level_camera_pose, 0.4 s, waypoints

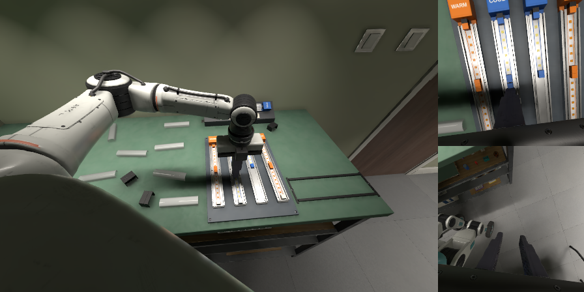R 441 348 -117, 0 100 0, 91 0 -43, 38. L 59 466 317, 0 100 0, 100 0 9, 0. Base. Head 30 46. Camera 501, 0 72 70, 100 0 0
R610587221500600500591500457038 L515616329500600500600500509000 B500500500 E500500

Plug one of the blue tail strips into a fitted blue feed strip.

R610587221500600500591500458038 L514616335499600505600500509000
